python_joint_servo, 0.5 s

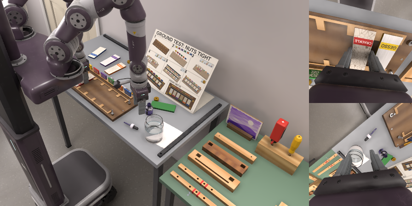R joints 51 37 9 131 0 3 -25, 241 -409 1001, 0 0 -100, 42 91 0, 55. L joints -23 37 64 89 -2 -9 25, 277 95 851, 0 0 -100, 0 100 0, 49. Torso joints 859. Base. Camera -353 -1056 1828, 54 50 -68, 70 -72 2
right.servo_j([0.884, 0.649, 0.158, 2.280, -0.004, 0.057, -0.443])
right.gripper.move(0.055)
left.servo_j([-0.401, 0.637, 1.114, 1.549, -0.028, -0.156, 0.433])
left.gripper.move(0.049)
torso.move(0.859)
base.move(0.000, 0.000, 0.000)

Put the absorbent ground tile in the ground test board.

right.servo_j([0.884, 0.649, 0.158, 2.279, -0.005, 0.059, -0.442])
left.servo_j([-0.403, 0.639, 1.112, 1.548, -0.025, -0.153, 0.432])
left.gripper.move(0.064)
